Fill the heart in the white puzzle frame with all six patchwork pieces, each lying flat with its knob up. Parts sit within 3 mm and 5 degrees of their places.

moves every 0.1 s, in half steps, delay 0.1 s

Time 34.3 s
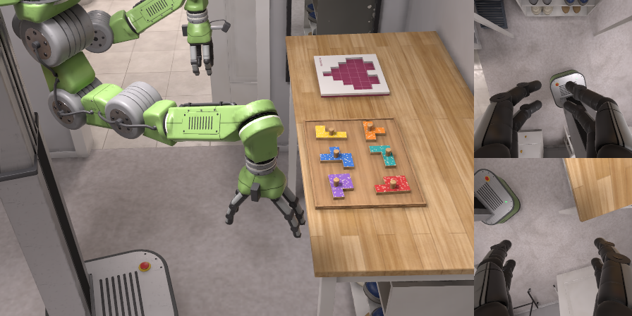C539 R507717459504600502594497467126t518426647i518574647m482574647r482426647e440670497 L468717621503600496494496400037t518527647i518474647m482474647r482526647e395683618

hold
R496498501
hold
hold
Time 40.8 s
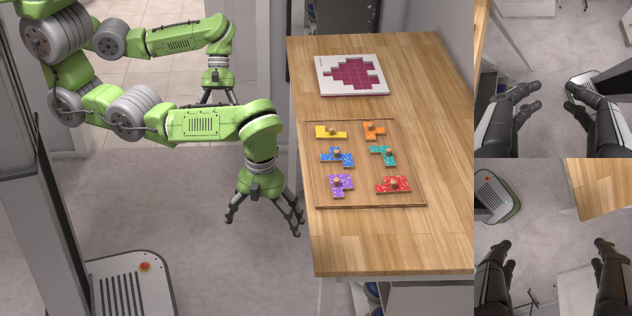C539 R507717459504600502594497467126t518426647i518574647m482574647r482426647e440672497 L479734575494584446400500510037t518526647i518474647m482474647r482526647e405687614

L500500503 B516499492
B524499488
B532499484
B538498481
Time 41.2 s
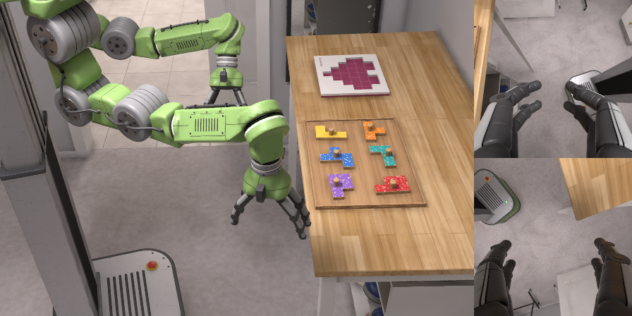C539 R512716457504600501593497464126t518426647i518574647m482574647r482426647e448672497 L488734573493584446401500513037t518526647i518474647m482474647r482526647e417687615

B543498479
B548498477
B551497474
B553497473
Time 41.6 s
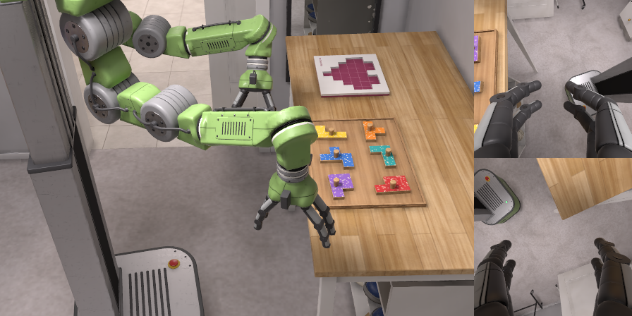C539 R524717452504600501591497459126t518426647i518574647m482574647r482426647e459672496 L507734569489584446402500519037t518526647i518474647m482474647r482526647e434687616

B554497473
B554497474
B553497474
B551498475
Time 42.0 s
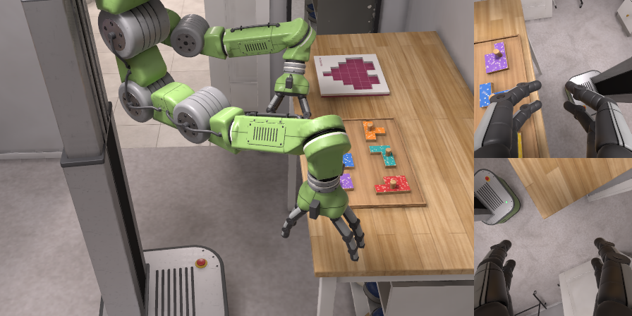C539 R539717443504600501587497450126t518426647i518574647m482574647r482426647e480672493 L533735561484584448404500528037t518526647i518474647m482474647r482526647e468687614

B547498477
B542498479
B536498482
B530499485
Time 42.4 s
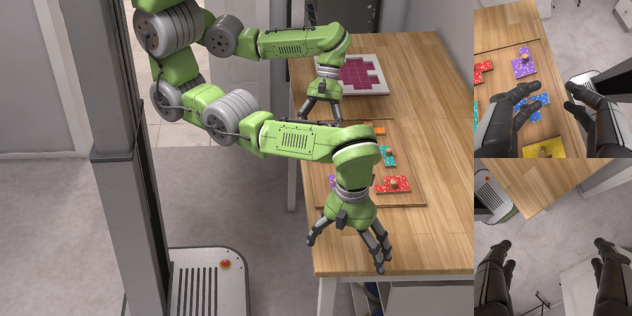C539 R549717436504600501583497445126t518426647i518574647m482574647r482426647e493672489 L551735555481584449406499534037t518526647i518474647m482474647r482526647e488687611

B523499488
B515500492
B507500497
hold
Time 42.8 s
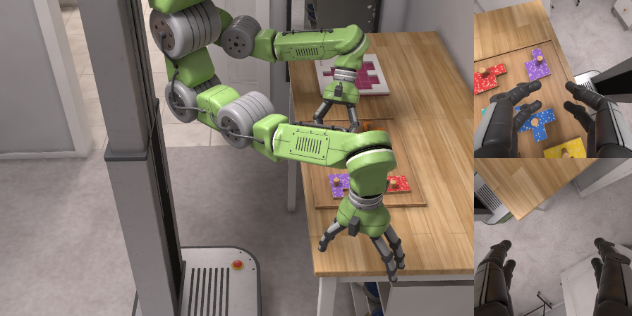C539 R553717433504600501582497443126t518426647i518574647m482574647r482426647e498672488 L557735552480584449407499537037t518526647i518474647m482474647r482526647e496687610

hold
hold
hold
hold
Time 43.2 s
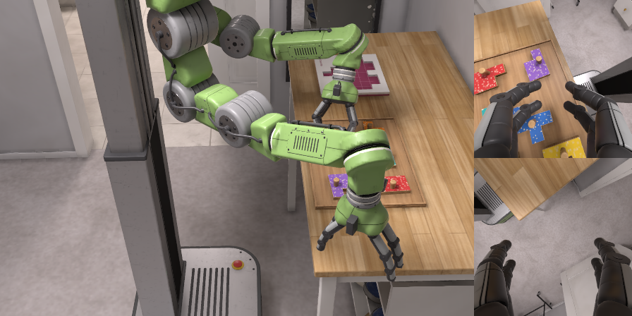C539 R552717433504600500582497443126t518426647i518574647m482574647r482426647e498672488 L556734552480584449407500536037t518526647i518474647m482474647r482526647e497687610

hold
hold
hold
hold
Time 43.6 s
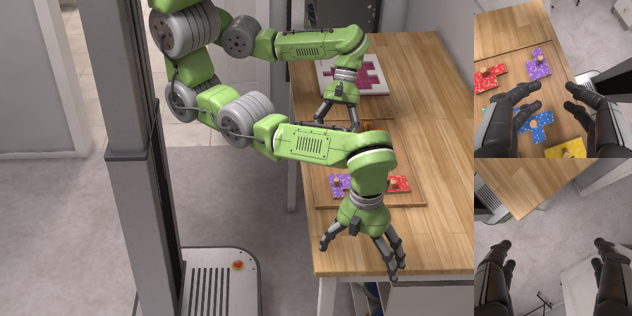C539 R553717433504600500582497443126t518426647i518574647m482574647r482426647e499672488 L557735552480584449407500536037t518526647i518474647m482474647r482526647e497687610

L500510503
L503520503
L503520503
L503512503
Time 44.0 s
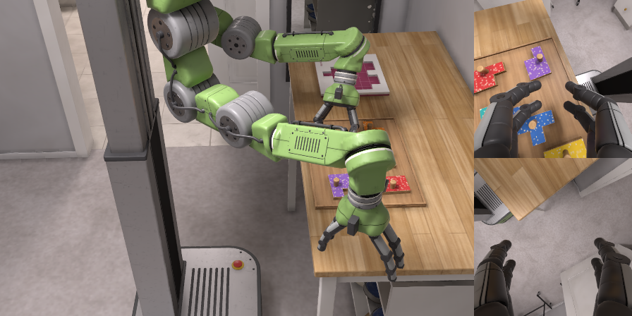C539 R553717433504600500582497443126t518426647i518574647m482574647r482426647e499672488 L557738552480584449407500537037t518526647i518474647m482474647r482526647e497689610

L500504503
L497500503
hold
hold
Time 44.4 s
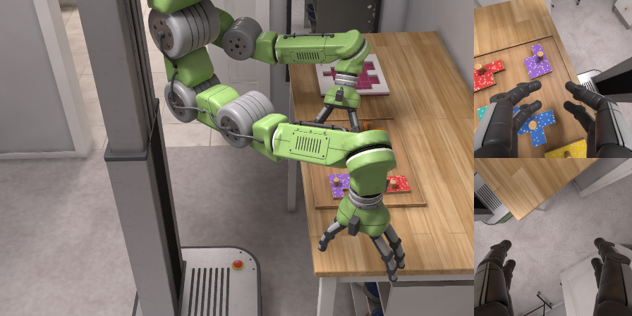C539 R553717433504600500582497443126t518426647i518574647m482574647r482426647e498672488 L558738552480584449407500536037t518526647i518474647m482474647r482526647e497689610

hold
hold
L517492509500502500500
L535486519499504499500
L545486523499506499500
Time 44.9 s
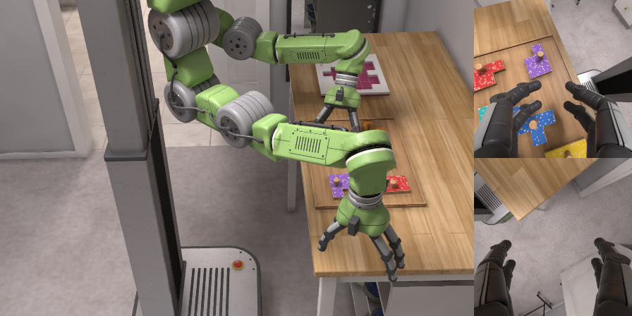C539 R553717433504600500582497443126t518426647i518574647m482574647r482426647e498672488 L559738553480584449407500537037t518526647i518474647m482474647r482526647e499688610

L544492525499506501500
L535496522
L525498517499502499500
L511504509
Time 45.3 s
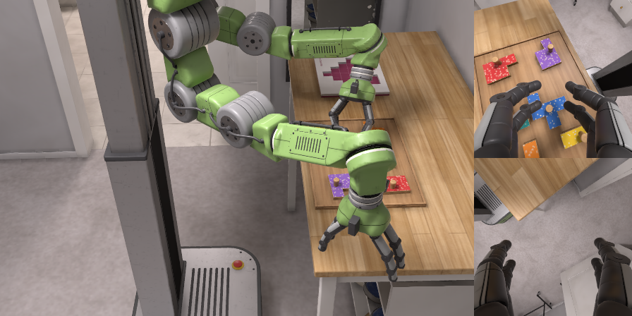C539 R553717433504600500582497443126t518426647i518574647m482574647r482426647e498672488 L569736557477583449409500541037t518526647i518474647m482474647r482526647e509685609

L500508503
L496508501
hold
L499502501
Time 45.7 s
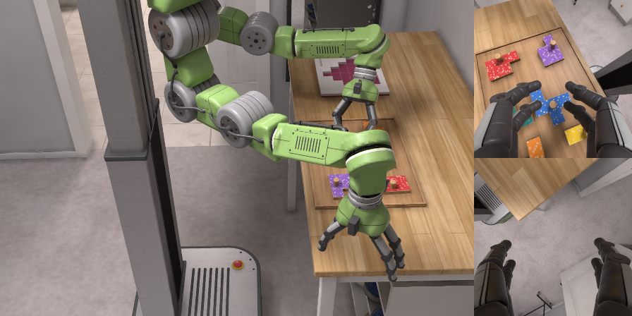C539 R552717433504600500582497443126t518426647i518574647m482574647r482426647e498672488 L570738558477583449409500541037t518526647i518474647m482474647r482526647e509685609

hold
hold
hold
L497498503
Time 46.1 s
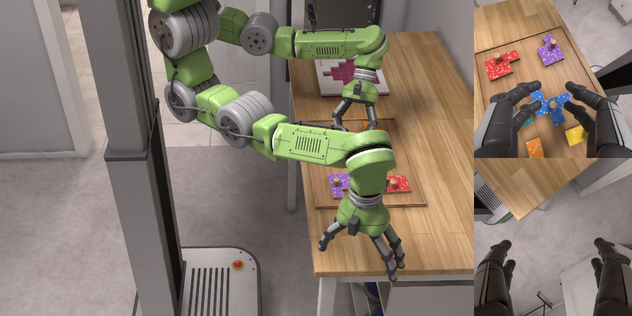C539 R553717433504600500582497443126t518426647i518574647m482574647r482426647e498672488 L570738558477583449409500541037t518526647i518474647m482474647r482526647e510686609

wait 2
L497514503t500495500i500505500m500505500r500495500
L497530503
L499534504t500495500i500505500m500505500r500495500
L499530504500500500500t500495500i500505500m500505500r500495500
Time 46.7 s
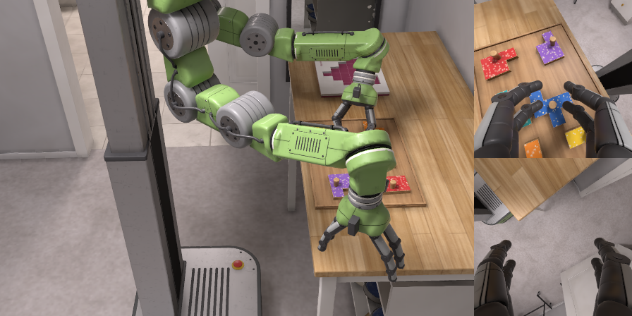C539 R553717433504600500582497443126t518426647i518574647m482574647r482426647e498672488 L570741558477583449409500541030t518523647i518477647m482477647r482523647e510687609

L497522503t500495500i500505500m500505500r500495500
L496514501t500495500i500505500m500505500r500495500
L499506501t500495500i500505500m500505500r500495500
L499502501t500495500i500505500m500505500r500495500
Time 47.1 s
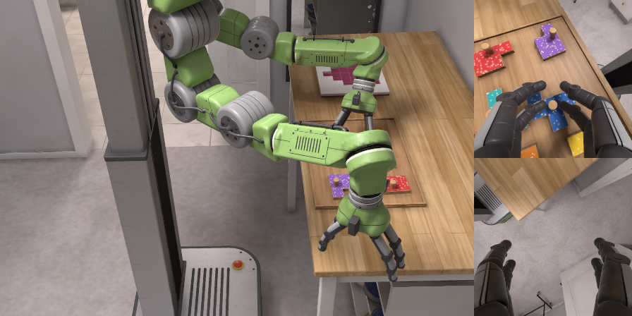C539 R553717433504600500582497443126t518426647i518574647m482574647r482426647e498672488 L570747558477583449409500541019t518517647i518482647m482482647r482518647e510689609

Lt500495500i500505500m500505500r500495500
Lt500495500i500505500m500505500r500495500
Lt500495500i500505500m500500499r500500499
Lt500495500i500505500m500500499r500500499
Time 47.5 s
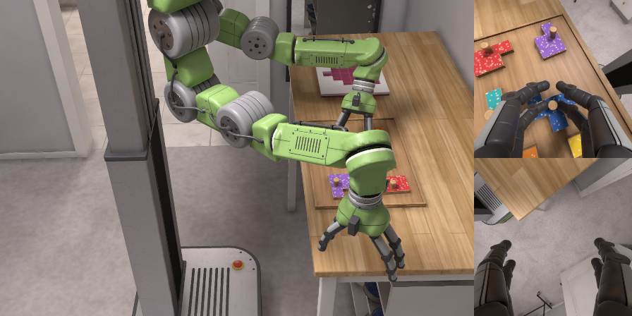C539 R553717433504600500582497443126t518426647i518574647m482574647r482426647e498672488 L570747558477583449409500541006t518510647i518488647m482486647r482514647e510689609

Lt500495500i500505500
Lt500496500i500505500
L497498503t500495497i500509496m500510497r500490497
Lt500486491i500521487m500523489r500477489
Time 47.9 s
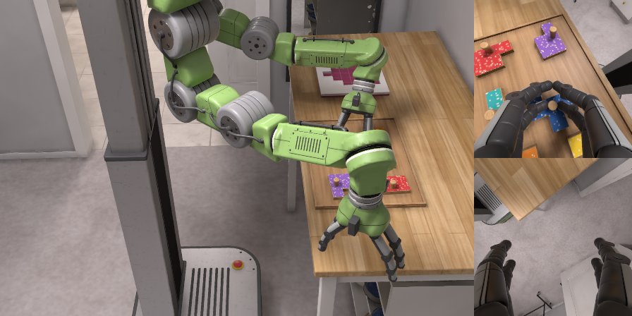C539 R553717433504600500582497443126t518426647i518574647m482574647r482426647e498672488 L570747558477583449409500541000t518506647i518492647m482485647r482515647e510689609

Lt500492495i500514492m500515494r500485494
Lt500499499i500502498m500503499r500497499
Lt500500499i500501499
Lt500500499
hold
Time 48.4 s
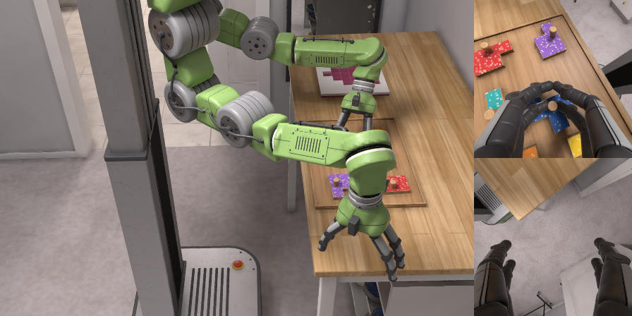C539 R553717433504600500582497443126t518426647i518574647m482574647r482426647e498672488 L570747558477583449409500541000t518507645i518493645m482487646r482513646e510689609

hold
L499494501
L499488501t500498500
L497476503
L497464503i500503499
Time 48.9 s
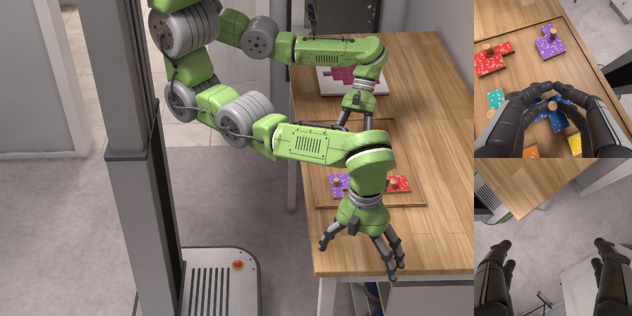C539 R553717433504600500582497443126t518426647i518574647m482574647r482426647e498672488 L570745558477583449409500541000t518507646i518493645m482487646r482513646e510688609

L497458503
L499462501
L499472501
L499486501
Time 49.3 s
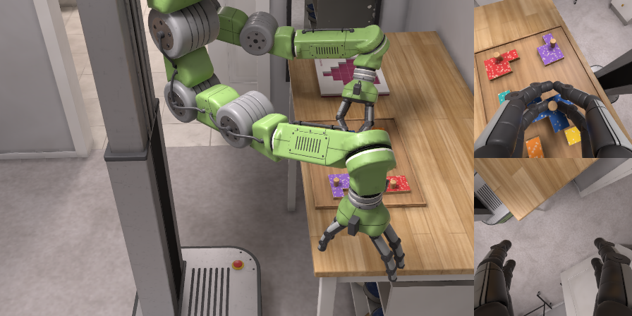C539 R553717433504600500582497443126t518426647i518574647m482574647r482426647e498672488 L570738558478583449409500541000t518506646i518493646m482487646r482513646e509685609

hold
hold
L498490521500492500500
L499482545500484500500
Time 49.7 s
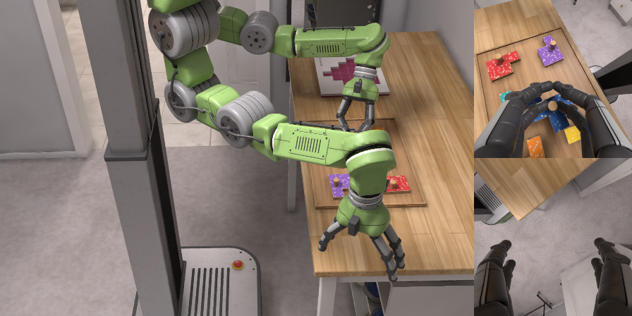C539 R553717433504600500582497443126t518426647i518574647m482574647r482426647e498672488 L570737558477583449409500541000t518506646i518493646m482487646r482513646e510685609

L499484568500474500500
L500486583500468500500
L502488588500466500500e461512532
L502492588500464500500
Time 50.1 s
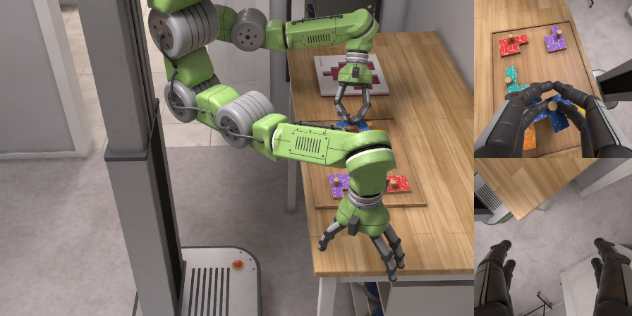C539 R553717433504600501582497443126t518426647i518574647m482574647r482426647e498672488 L571733574489583445402500521000t518506646i518493646m482487646r482513646e503685615

L503496586500464500500
L503496586501464501500
L503496586501464501500
L502498588501466499500
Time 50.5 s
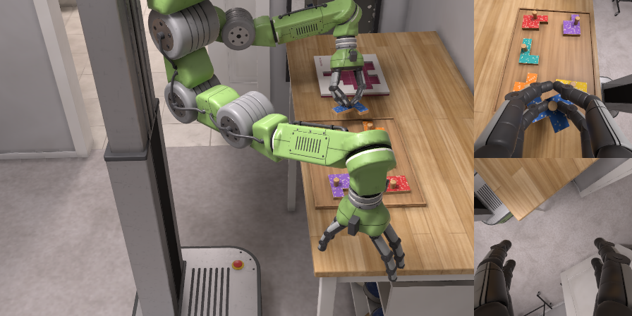C539 R553717433504600501582497443126t518426647i518574647m482574647r482426647e499672488 L573732592504583444400500493000t518506646i518493646m482487646r482513646e494687621

L502498588501466499500
L502498588501464501500
L503500586501464501500
L503502586503464500500
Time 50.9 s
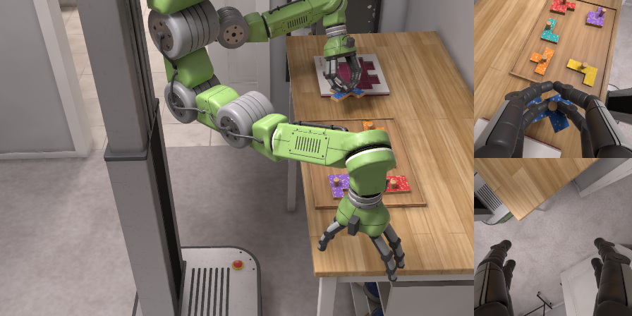C539 R553717433504600500582497443126t518426647i518574647m482574647r482426647e499672488 L575732614520583448407500464000t518506646i518493646m482487646r482513646e488687625

L503500586501464499500
L502498585501464499500
L502500585503464500500
L503500586503464500500
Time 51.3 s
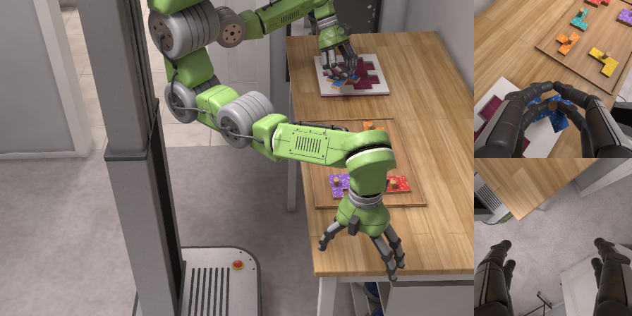C539 R553717433504600500582497443126t518426647i518574647m482574647r482426647e499672488 L576732632533584456420501440000t518506646i518493646m482487646r482513646e486688627

L503502586500464500500
L503502583500464500500
L503504583503464500500
L503504583503464500500
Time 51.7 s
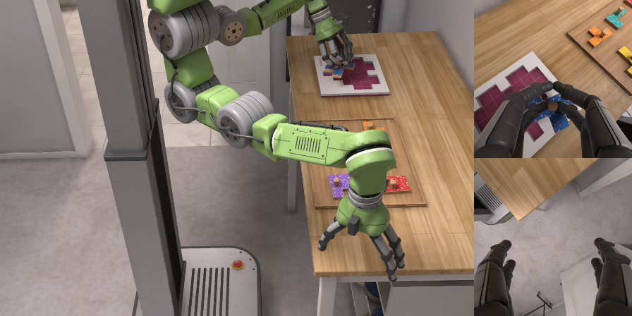C539 R553717433504600500582497443126t518426647i518574647m482574647r482426647e499672488 L578733651543584467439500421000t518506646i518493646m482487646r482513646e486688630

L503506572503470500500
L502508557503476500500
L501510541501482499500
L500512528501488499500
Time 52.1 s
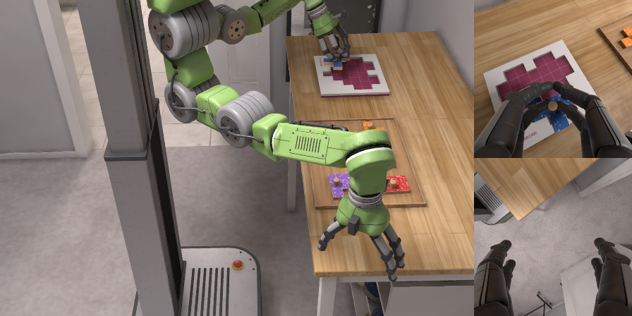C539 R553717433504600500582497443126t518426647i518574647m482574647r482426647e499672488 L579734663548584475454501411000t518506646i518493646m482487646r482513646e487689632

L500514514
L499512504500498500500
L497508500
L497504500
